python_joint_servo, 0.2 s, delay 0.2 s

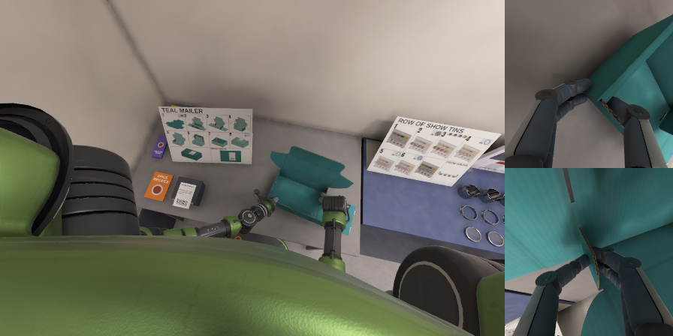R joints 3 -19 94 -30 -61 -58, 401 -256 55, 47 20 -86, 19 93 31, 0, tips 0 -5 144, 12 7 146, -12 10 146. L joints -55 -21 85 -81 -15 -114, 331 -1 40, 47 -5 -88, 52 -79 32, 1, tips 0 11 142, 12 -5 144, -12 -9 144. Torso joints 821. Base. Camera 86 14 1002, 37 9 -92, 24 -97 0
right.servo_j([0.057, -0.340, 1.642, -0.520, -1.067, -1.013])
right.gripper.move(0.000)
right.move_thumb(0.000, -0.005, 0.144)
right.move_index(0.012, 0.007, 0.146)
right.move_middle(-0.012, 0.010, 0.146)
left.servo_j([-0.960, -0.370, 1.480, -1.409, -0.264, -1.998])
left.gripper.move(0.001)
left.move_thumb(0.000, 0.011, 0.142)
left.move_index(0.012, -0.005, 0.144)
left.move_middle(-0.012, -0.009, 0.144)
torso.move(0.821)
base.move(0.000, 0.000, 0.000)

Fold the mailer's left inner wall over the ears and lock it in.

right.servo_j([0.052, -0.357, 1.625, -0.547, -1.006, -0.963])
right.move_thumb(0.000, 0.021, 0.127)
right.move_index(0.012, -0.018, 0.132)
right.move_middle(-0.012, -0.012, 0.134)
left.servo_j([-0.954, -0.368, 1.463, -1.454, -0.256, -1.947])
left.gripper.move(0.000)
left.move_thumb(0.000, -0.012, 0.130)
left.move_index(0.012, 0.014, 0.134)
left.move_middle(-0.012, 0.007, 0.136)
torso.move(0.820)
